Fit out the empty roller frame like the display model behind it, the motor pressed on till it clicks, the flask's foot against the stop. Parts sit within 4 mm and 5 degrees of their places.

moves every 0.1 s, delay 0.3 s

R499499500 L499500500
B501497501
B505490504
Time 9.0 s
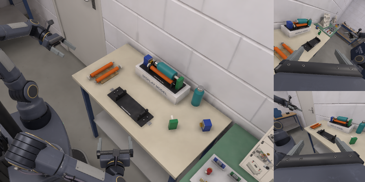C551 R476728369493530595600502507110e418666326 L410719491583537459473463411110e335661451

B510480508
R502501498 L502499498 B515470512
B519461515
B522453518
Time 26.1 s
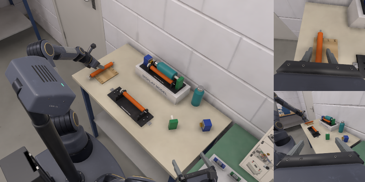C551 R550728348474530592596502527110e501666294 L442780528545580541567500426048e393681450

L502519500
L502517501
L501514501
L500510500
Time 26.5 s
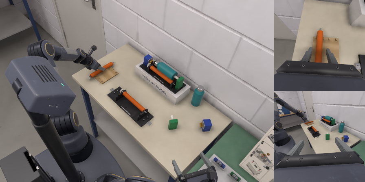C551 R550728348474530592596502527110e501666294 L442785528545580540567500426048e392683452

L499505500
hold
hold
L500498499500500500466
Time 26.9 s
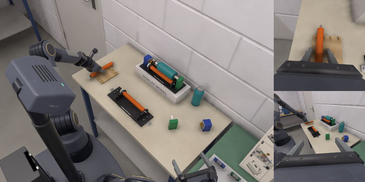C551 R550728348474530592596502527110e501666294 L443790528545580540567500426048e391687456

hold
hold
hold
hold
L499500499
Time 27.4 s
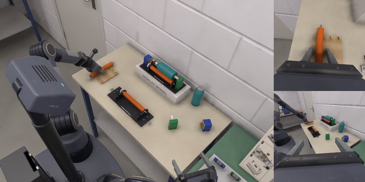C551 R550728348474530592596502527110e501666294 L443790529545580540567500426039e392687457

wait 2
R499505511498500499500 L499489499
R499512525496501499460 L501479497501501500500
R499519537494502498500 L508471487502507501500
R500523542492502497500 L516471474502515501500
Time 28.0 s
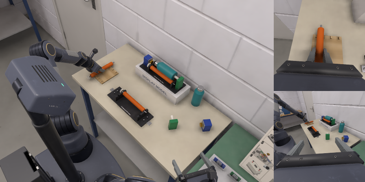C551 R550728348474530592596502527110e501666294 L443790529545580540567500426025e392687457

R500524546490503497500 L522475464503522501500
R501524547490503497500 L525484458504525501500
R500525548490503497500 L527489455504526501500
R500526548490503497500 L528492454504526501500e495495491
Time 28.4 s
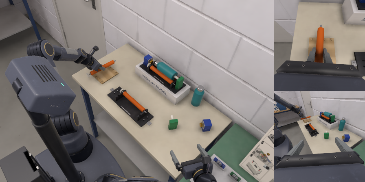C551 R550736362476539589597502525106e503666294 L446780523548579537559502419025e392680450

R499525546490503496500 L527493454504526501500e496497494
R498526546489503496500 L526495453504527500500
R499526547489503497500 L526496453504527500500
R500526546490503497500 L526497454504526500500
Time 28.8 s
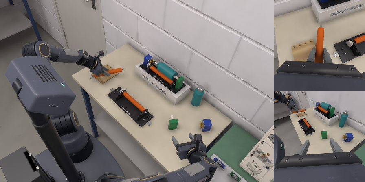C551 R550747383481552583598502522070e511669296 L458775505557579522525508404025e391677444

R500528545490503497500 L526497454504526499500
R500529542490503498500 L525498455504525499500
R499528535492503498500 L526500454504526499500
R500523523495502498500 L527501455504526498500e506509515
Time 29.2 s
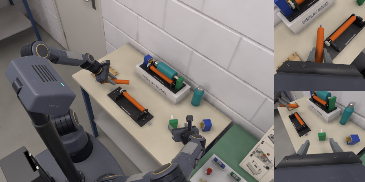C551 R550758403486565574598501518070e524674306 L469774485562579503486515402025e391676443

R500514511 L526503455504526498500e507513519
L523506457503525498500e511514520
L517511464502519498500
L511514475502512498500
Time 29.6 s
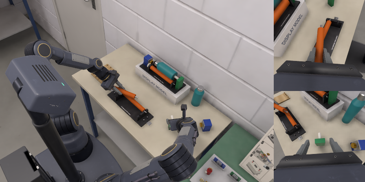C551 R549770418490574567599500515070e530678323 L481774466561578484451521415025e393677446

L505510486501506499500
hold
hold
hold
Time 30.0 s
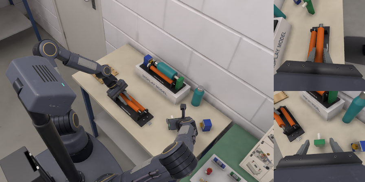C551 R550771419490574567599500515070e531678324 L489779452556577471430526433025e397683454

hold
hold
hold
R499498498
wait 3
